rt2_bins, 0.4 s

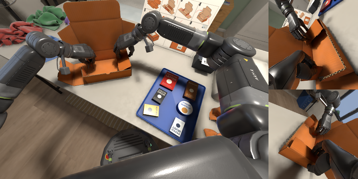R 575 -72 851, 24 4 -97, 8 99 6, 41, tips 15 19 124, 21 75 126, 4 74 125, -12 74 122, -28 76 109. L 578 122 829, 33 6 -94, -28 96 -4, 0, tips 15 -39 124, 21 -53 125, 3 -50 123, -12 -49 120, -27 -52 109. Base. Camera 144 -16 1246, 46 -14 -88, -22 -97 4

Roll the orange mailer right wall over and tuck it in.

0 126 128 109 123 128 131 149 128 129 128 128 128 128 128 128 128 128 128 128 128 128 128 128 128 128 128 128 128 255 128 128 128 128 129 127 128 128 128 128 128 128 128 128 128 128 128 128
